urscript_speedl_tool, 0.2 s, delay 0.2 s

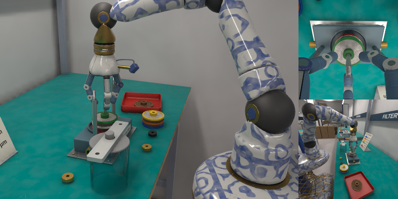R -119 338 827, 0 100 0, -69 0 -72, 45, tips 0 -30 147, 26 15 147, -26 15 146. Base. Camera 475, 2 36 93, 100 -5 0

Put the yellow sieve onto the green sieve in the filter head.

speedl(in_tool([0.008, -0.082, -0.155, 0.00, 0.00, 0.00]), a=5)
rq_move(182)
set_thumb([0.000, 0.000, 0.000])
set_index([0.000, 0.000, 0.000])
set_middle([0.000, 0.000, 0.000])
set_base([0.000, 0.000, 0.00])
